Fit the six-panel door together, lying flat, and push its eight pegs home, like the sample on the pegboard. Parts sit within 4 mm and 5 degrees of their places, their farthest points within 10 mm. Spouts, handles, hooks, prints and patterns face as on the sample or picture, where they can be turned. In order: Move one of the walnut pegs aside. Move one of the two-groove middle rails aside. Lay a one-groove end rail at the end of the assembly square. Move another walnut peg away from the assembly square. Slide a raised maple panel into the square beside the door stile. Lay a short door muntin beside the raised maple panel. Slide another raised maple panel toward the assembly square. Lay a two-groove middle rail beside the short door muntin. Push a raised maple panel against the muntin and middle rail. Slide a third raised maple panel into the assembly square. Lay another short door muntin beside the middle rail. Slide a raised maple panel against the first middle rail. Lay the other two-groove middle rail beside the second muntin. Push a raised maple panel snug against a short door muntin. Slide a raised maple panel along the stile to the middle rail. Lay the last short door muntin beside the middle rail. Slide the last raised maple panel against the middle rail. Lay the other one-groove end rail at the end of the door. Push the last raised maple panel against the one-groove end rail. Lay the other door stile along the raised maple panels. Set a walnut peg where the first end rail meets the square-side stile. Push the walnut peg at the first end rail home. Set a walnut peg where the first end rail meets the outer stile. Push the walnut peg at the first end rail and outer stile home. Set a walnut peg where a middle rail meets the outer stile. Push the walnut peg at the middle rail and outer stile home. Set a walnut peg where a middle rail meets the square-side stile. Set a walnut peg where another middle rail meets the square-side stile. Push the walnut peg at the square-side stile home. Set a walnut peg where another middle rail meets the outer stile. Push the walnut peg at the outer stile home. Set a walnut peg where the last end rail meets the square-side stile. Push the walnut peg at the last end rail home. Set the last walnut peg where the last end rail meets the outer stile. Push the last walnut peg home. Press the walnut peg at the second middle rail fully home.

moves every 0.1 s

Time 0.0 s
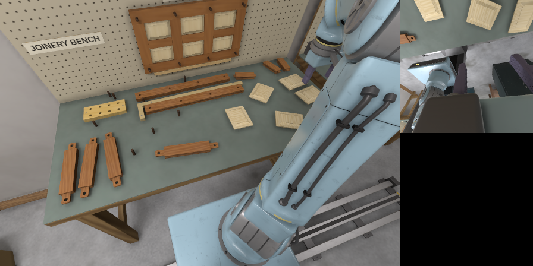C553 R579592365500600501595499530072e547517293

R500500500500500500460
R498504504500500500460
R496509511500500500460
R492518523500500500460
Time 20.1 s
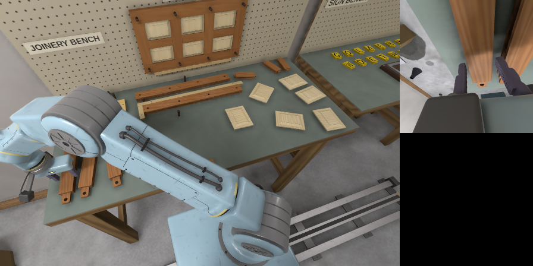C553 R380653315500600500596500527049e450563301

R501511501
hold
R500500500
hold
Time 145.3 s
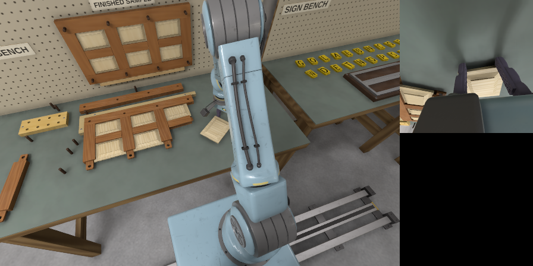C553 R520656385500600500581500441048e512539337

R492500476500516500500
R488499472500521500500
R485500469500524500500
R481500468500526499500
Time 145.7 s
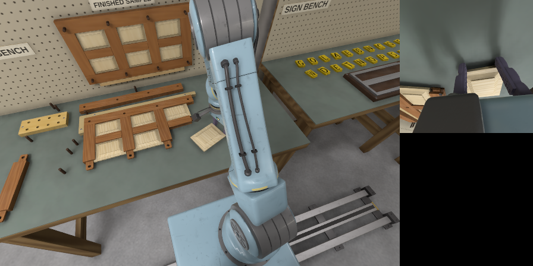C553 R515656373500600500560500420048e507536330

R479500470500525499500
R478500476500520500500
R479500482500514500500
R480500489499507500500
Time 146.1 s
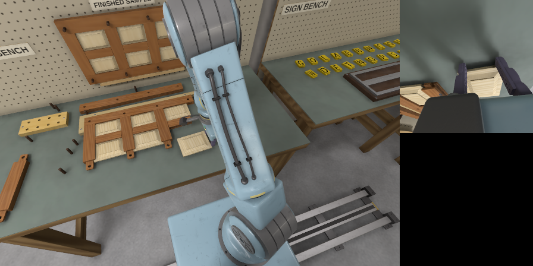C553 R506656362501600501532500405048e498534322

R483500493499502500500
R491500498
R497500499
hold
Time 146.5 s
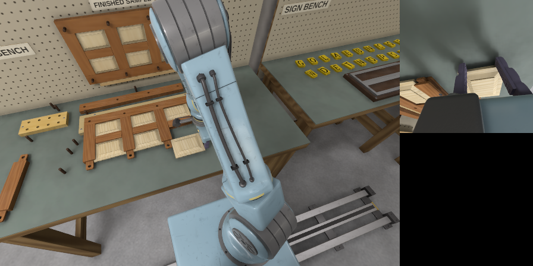C553 R501656360501600500530500405048e495534320

hold
R502493501
R503485501
R501476500
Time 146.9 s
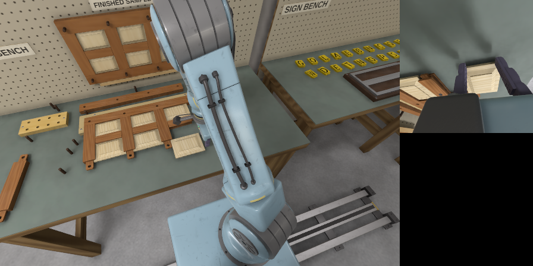C553 R502651360500600500530500405048e496532318

R499470500
R499473500
R499481500
R499491500
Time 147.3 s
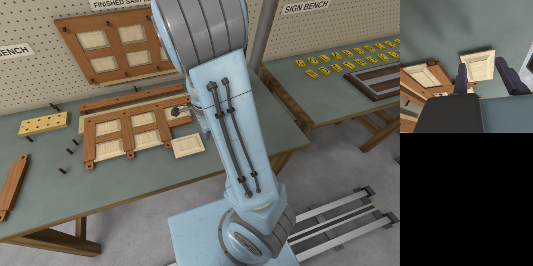C553 R501641360500600500531500405048e498527309

hold
hold
hold
hold
B500503500
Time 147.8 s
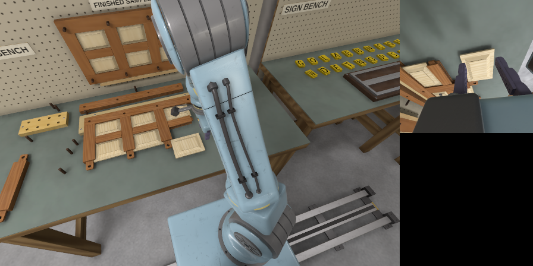C553 R501641360500600500530500405048e499527309

B500511500
R499500500 B500523500
B500535500
B500545501
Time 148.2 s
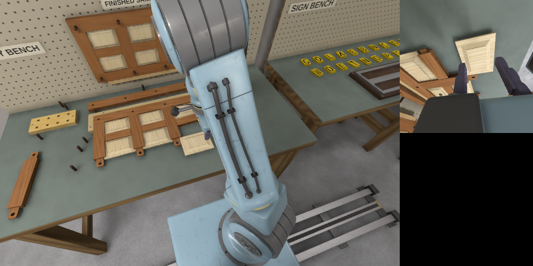C553 R501641360500600500531500405048e501527310

B500552501
B500558501
B500561500
B500561500
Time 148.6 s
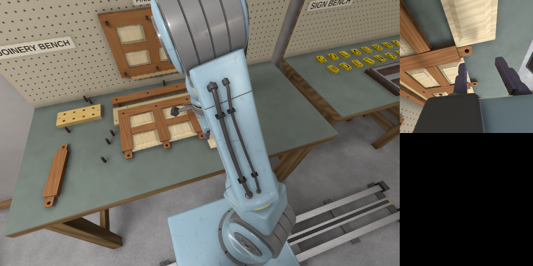C553 R501641360501600500530500405048e499527309

B500561501
B500557501
B500551501
B501543500
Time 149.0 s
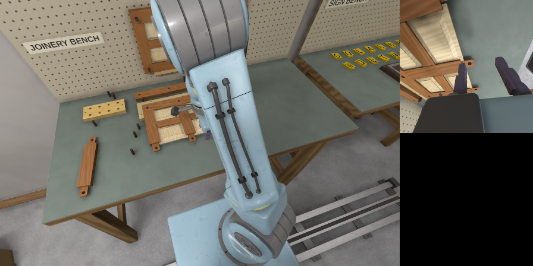C553 R501641360501600500530500405048e501527310

B501533500
B500522500
B500510500
hold
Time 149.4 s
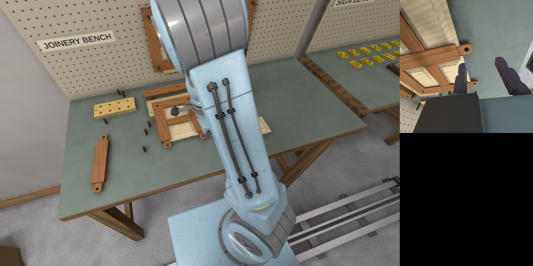C553 R501641360501600500530500405048e499527309

hold
hold
hold
hold
R491500496500496500508
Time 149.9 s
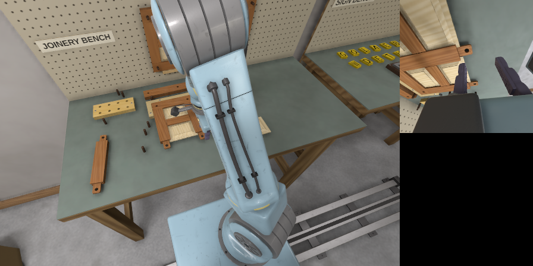C553 R501641360500600500530500405048e498527309

R480501492500491500500
R465501486500484500500
R452502482500478500500
R445502479500475500500
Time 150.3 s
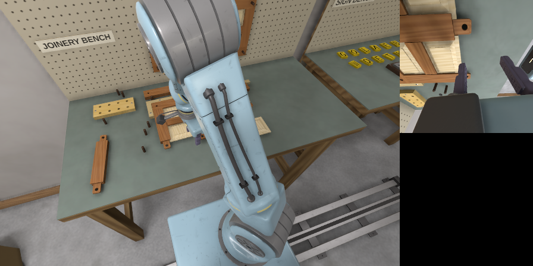C553 R486641355501600500551500414056e494527305

R442502477500474500500
R441502476500473500500
R441502477500473501500
R441502477500473501500
